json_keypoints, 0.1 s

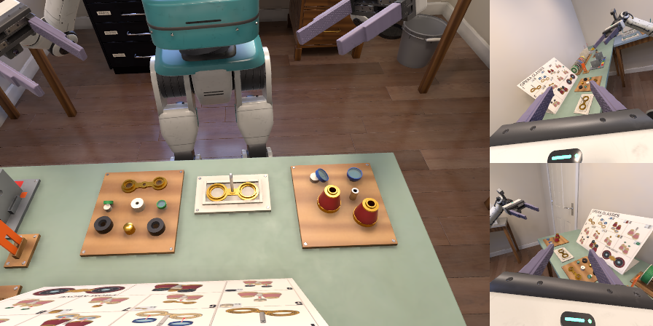R 367 -251 239, 58 78 -23, 77 -62 -15, 88. L 393 202 266, 45 -87 -21, -87 -38 -30, 94. Base. Camera 890 24 559, -64 5 -76, 11 99 -3
{"right": {"points": [297.6, -345.0, 267.1, 325.5, -218.0, 246.9, 408.9, -284.8, 231.1]}, "left": {"points": [338.5, 306.5, 291.5, 342.9, 180.6, 249.6, 442.5, 224.3, 283.3]}, "base": [0.0, 0.0, 0.000]}

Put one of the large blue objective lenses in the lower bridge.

{"right": {"points": [320.9, -325.2, 256.2, 367.0, -218.1, 211.9, 416.3, -264.2, 204.1]}, "left": {"points": [372.2, 309.7, 269.4, 381.9, 194.0, 221.7, 450.6, 218.1, 234.4]}}
